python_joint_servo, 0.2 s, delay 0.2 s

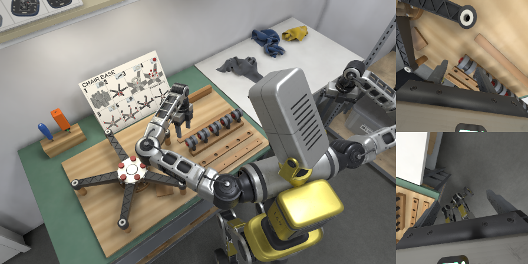R joints 134 89 -109 122 -76 111 -110, 300 -380 257, 0 0 -100, -57 -82 0, 110. L joints 90 45 -86 87 97 -105 85, 452 252 163, -24 5 -97, 65 -74 -19, 65. Torso joints 376. Base. Camera -231 401 1124, 55 -18 -81, -31 -95 -1
right.servo_j([2.333, 1.560, -1.901, 2.133, -1.321, 1.929, -1.913])
right.gripper.move(0.110)
left.servo_j([1.564, 0.788, -1.509, 1.520, 1.690, -1.835, 1.485])
left.gripper.move(0.065)
torso.move(0.376)
base.move(0.000, 0.000, 0.000)

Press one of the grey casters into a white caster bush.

right.servo_j([2.333, 1.560, -1.901, 2.133, -1.321, 1.928, -1.912])
left.servo_j([1.561, 0.749, -1.529, 1.527, 1.731, -1.854, 2.220])
